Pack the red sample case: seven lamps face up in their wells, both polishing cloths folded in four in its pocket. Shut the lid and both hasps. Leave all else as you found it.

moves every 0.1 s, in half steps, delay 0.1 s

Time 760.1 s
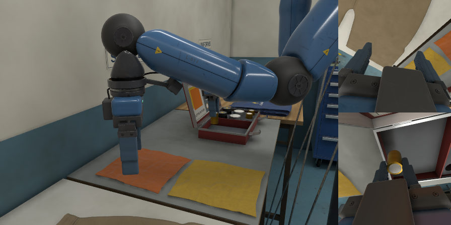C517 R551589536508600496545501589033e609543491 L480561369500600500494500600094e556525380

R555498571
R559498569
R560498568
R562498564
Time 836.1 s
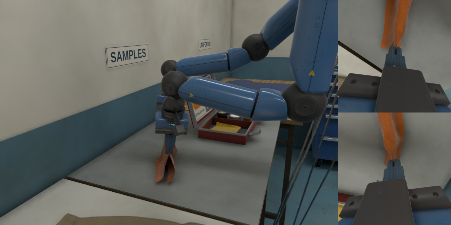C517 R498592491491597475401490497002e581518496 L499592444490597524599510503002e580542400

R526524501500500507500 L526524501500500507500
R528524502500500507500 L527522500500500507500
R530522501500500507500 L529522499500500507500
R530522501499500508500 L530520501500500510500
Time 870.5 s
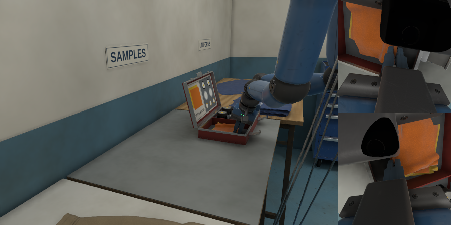C517 R579609541461592493415468542003e648541481 L572609526483592535585532458008e581538428

hold
hold
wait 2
R502498499499500498500 L501498502499500498500
R502498499498500494500 L503498500498500494500
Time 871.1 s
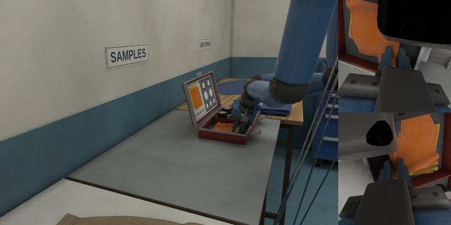C517 R579609541461592493415468542017e647541481 L572609526483592535585532458017e581538428

R503500498496500491500 L503498498496500491500
R505500497494500487500 L505498497494500487500
R505498497491500484500 L506498498493500483500
R505498497492500481500 L506498498493500483500
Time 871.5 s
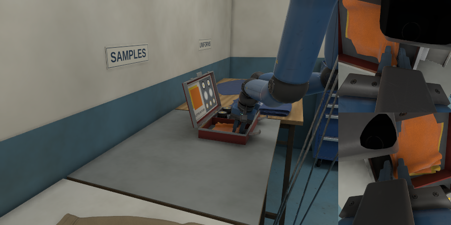C517 R580608540469594489413476543017e645542484 L573609526490595531587523457017e580537429

R505496497492500481500 L506496498493500483500
R506494498491500484500 L506494498491500484500
R506488498495500489500 L506486498494500487500
R508480497497500492503 L506478498497500492503
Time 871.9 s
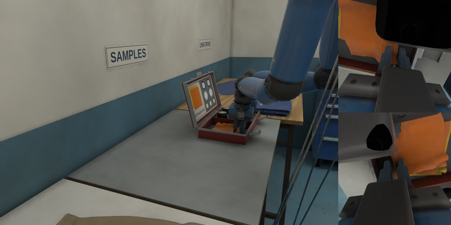C517 R581607540481597483411490545017e642542488 L574608526502597526589510456017e578536432

R506472498498498497500 L504474495
R503468500497498500504 L502470496
R503468500500500500500 L501468494
R504468502 L498466494500500500503
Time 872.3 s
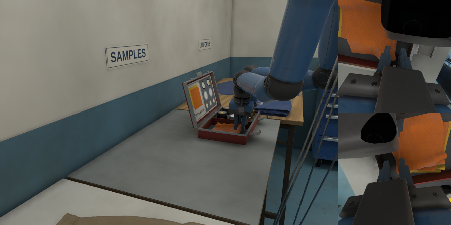C517 R582601540483597482410493544021e642542488 L575601525504597525590508456020e578537431

R503468500 L499468491497500500500
R503468500500500497506 L497470490497500500503
R504470499 L498472487497500500500
R503472500500500497500 L497472485497500500503
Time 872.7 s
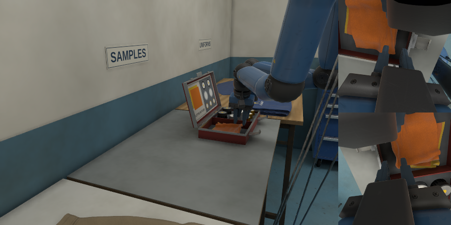C517 R583594540484597482411493544027e642542488 L574595523504597524590507456026e578537429

R502476499502500496500 L497474485497500500500
R502478499503500498503 L496478488497500500500
R502484499 L497484492
R502492499 L498490494498500501500
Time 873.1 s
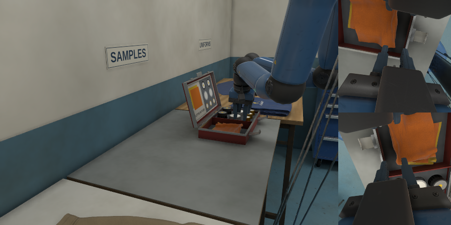C517 R583589540486598484410494544030e642542488 L574589520505597522590506456029e578538427

R500496500
hold
hold
hold
B499499501
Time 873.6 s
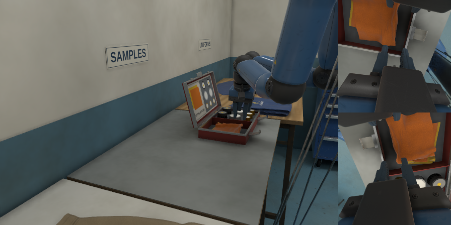C517 R583588540486598484410494544030e642542488 L573589519504598521590506456029e578538427

B497495502
B495489504
B492483505
B489477507
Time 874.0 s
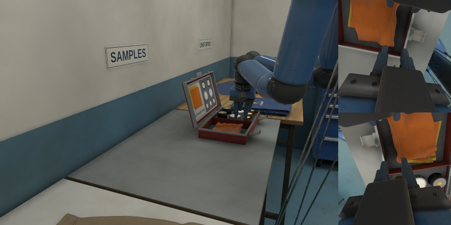C517 R586588541486598484410494543030e646542491 L576588521504598521590506457029e582538429

B486472509
B484468511
B483465512
B481462513
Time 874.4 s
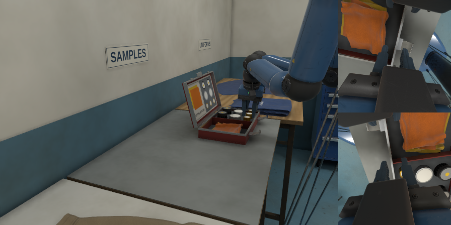C517 R596588548486598483409494540030e657542499 L587588527503598521591506460029e596538435

B480460514
B480459514
B480458514
B480458514
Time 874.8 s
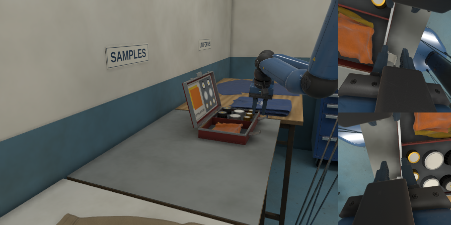C517 R609588556487598483407494536030e672542510 L601588535502598522593506464029e613538444

B480460514
B481462513
B483465512
B485469510
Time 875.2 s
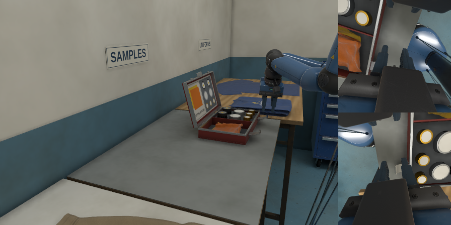C517 R621588565488598482406494532030e686542521 L614588543501598522594506468029e630538452

B487473509
B489478508
B491483506
B494489504
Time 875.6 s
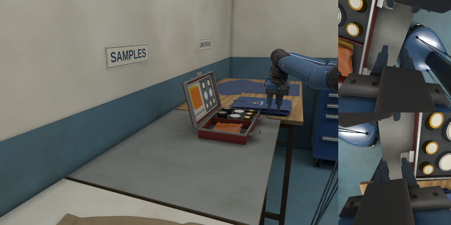C517 R628588570488598482405494530030e694542528 L621589548501598521595506470029e639538458

B497494502
hold
hold
hold
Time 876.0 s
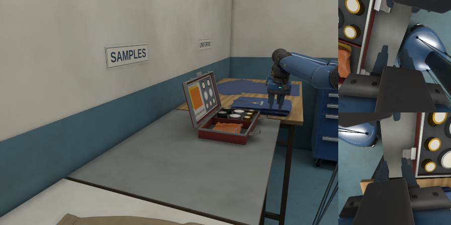C517 R629588571488598482405494530030e695542529 L622588549501598522595506470029e640538459

hold
hold
R501498502500500500503
R497494500500504500500 L498498497
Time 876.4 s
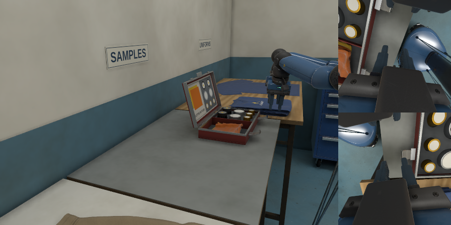C517 R628588571488598482405494530030e695542529 L622588549501598522595506470029e640538459

R492488499498510501508 L493498490
R483482497497518502500 L490496483499500498500
R477474499497524502506 L487494478
R474470499497526502500 L484494477500500497500
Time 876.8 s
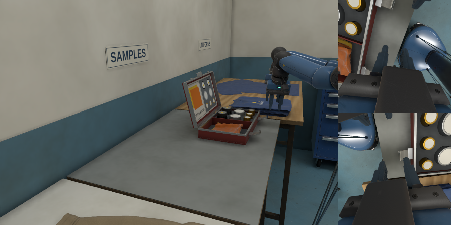C517 R625584571485597482409494542044e694542530 L620588546501598521595505470029e640538457

R474468499495528503506 L484494477500500497497
R472468498495530503500 L484494474499500498500
R470468499497530502506 L483494473499500498500
R470468499497528502500 L480494472498500497500
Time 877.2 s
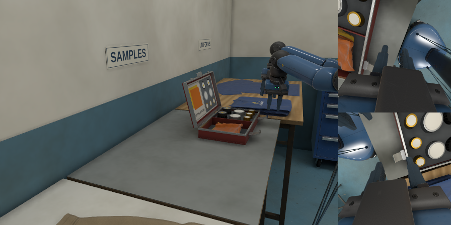C517 R619577570479596483421493561056e691542532 L616586540503598521595503470026e640539453

R467468499495528503504 L480494472498500497497
R466468500495530503500 L480496472
R466468500495530503504 L480494472
R463468499496528505500 L478492472499500498500
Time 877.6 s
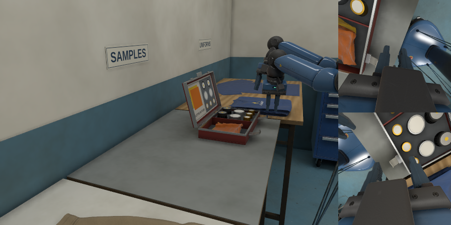C517 R611570570473595485437494577064e688541534 L611585534505598520595501470023e640540449

R460468499496528505504 L478492469
R459468497496528505500 L478494469499498498500
R459468497496528505503 L476494470500498500496
R457468499495530503500 L475494469500498500500
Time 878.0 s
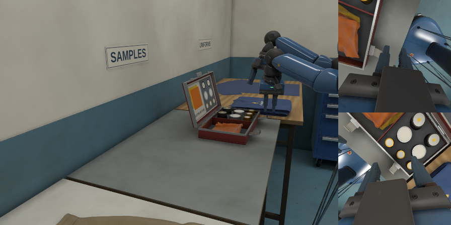C517 R603563570467594490456494589071e683541536 L606584527506598520596500471023e640540446

R454468498495530506504 L475494469500496500494
R452468498495528506500 L474492470500494500500
R450466499496528505503 L471492469500492500500
R450468499496528505500 L468492469500490500500
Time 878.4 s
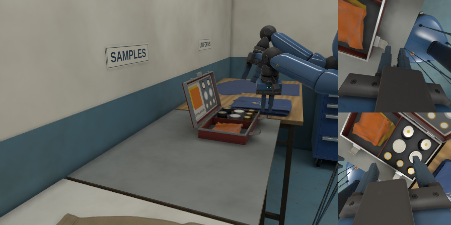C517 R592556570461592494477496597078e676539539 L600582521505598520597500475017e640541443

R447470498496528505500 L465492468500486500497
R444470501498528504500 L462492468500484500500
R442470502497530502503 L462492468498482501500
R440470506497530502500 L460492467498480501500
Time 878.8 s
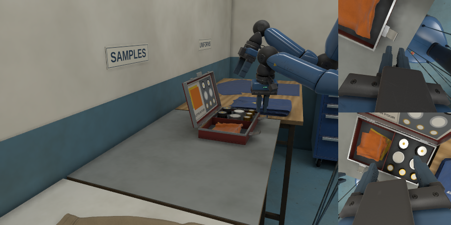C517 R580550570459591501499498600081e667537541 L592580514503598521599500487014e640541441

R439472507498528501500 L458492469500480500497
R439474507499528498500 L458492469500480500500
R439474507499530496503 L458492466500480500500
R435474509498528494500 L457492464500482500500
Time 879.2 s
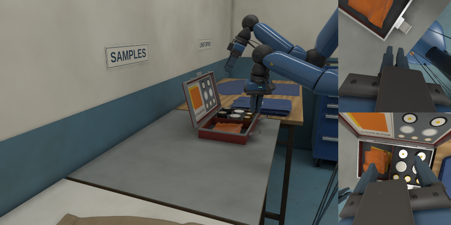C517 R566544572461592509522499598084e653531544 L583579506500598521600500502011e639541440

R433476513498526494500 L457492464498482501497
R431482517498524494500 L456492462498482501500
R431488520495520493500 L452494460500480500500
R431496524494514492500 L452494460500480500500
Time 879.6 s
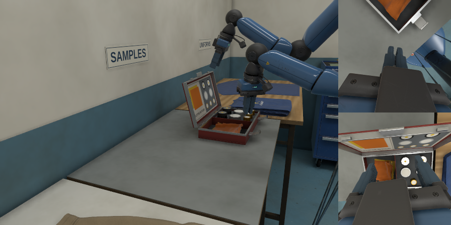C517 R550540576468594513539500592084e638520547 L572577498497598521599500516006e636541440

R434504528496510491500 L455494461500482500500
R444510528496508491500 L460494465498484501500
R454512525496504491500 L466494473498486501503
R467510519 L476496480500490500503
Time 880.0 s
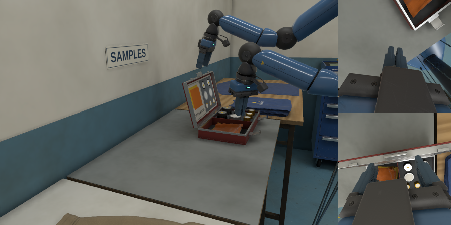C517 R538542582477597512545500589084e625505551 L563576491494598520596500529006e633540440

R481508511498500497500 L486498488500494500503
R495504506 L495498493500498500503
R500498503
R500500500
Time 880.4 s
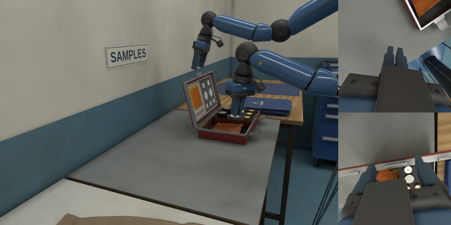C517 R535543583478597511545500589084e622501553 L561576489494598520595500531008e632540440

hold
hold
L500500500498500501503
L500500500498500501503
L500500500500500500503
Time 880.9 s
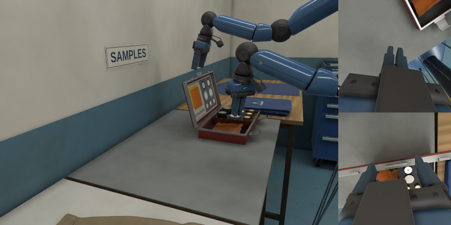C517 R535543583478597511545500589084e622501553 L561576489493598519595500531008e632540440

L500500500500500500503
L500498500500500500495
hold
hold
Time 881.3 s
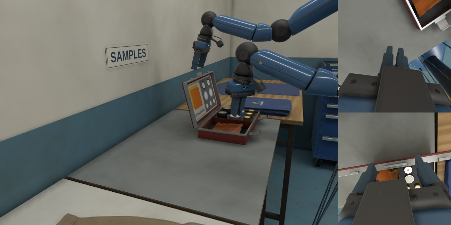C517 R535543583478597511545500589084e622501553 L561576489494598519595500531010e632540440

hold
R502504499499500498500
R504510499499500498497
R506516498499500496500
